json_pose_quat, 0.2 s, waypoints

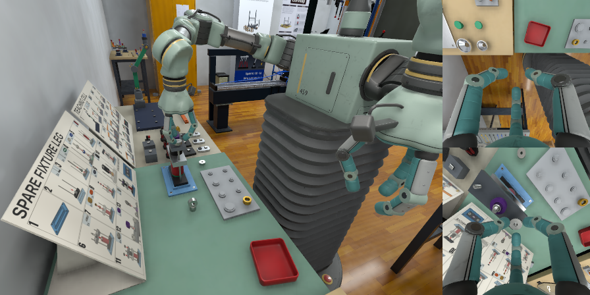R 523 -79 202, 0 -8 -100, -27 96 -8, 27, tips 0 -21 146, 19 11 147, -19 11 147. L 328 367 302, -1 -1 -100, 49 -87 0, 36, tips 0 26 146, 22 -13 147, -22 -13 147. Base. Camera 630 490 505, -35 -79 -51, -92 38 4
{"right": {"position": [0.523, -0.079, 0.202], "rotation": [0.005, 0.134, -0.990, 0.039], "gripper": 0.027, "thumb": [0.000, -0.021, 0.146], "index": [0.019, 0.011, 0.147], "middle": [-0.019, 0.011, 0.147]}, "left": {"position": [0.328, 0.367, 0.302], "rotation": [0.002, 0.967, 0.255, -0.003], "gripper": 0.036, "thumb": [0.000, 0.026, 0.146], "index": [0.022, -0.013, 0.147], "middle": [-0.022, -0.013, 0.147]}, "base": [0.000, 0.000, 0.000]}

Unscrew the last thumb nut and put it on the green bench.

{"right": {"position": [0.524, -0.079, 0.194], "rotation": [-0.006, -0.167, -0.985, 0.039], "middle": [-0.018, 0.011, 0.147]}, "left": {"middle": [-0.023, -0.013, 0.147]}}
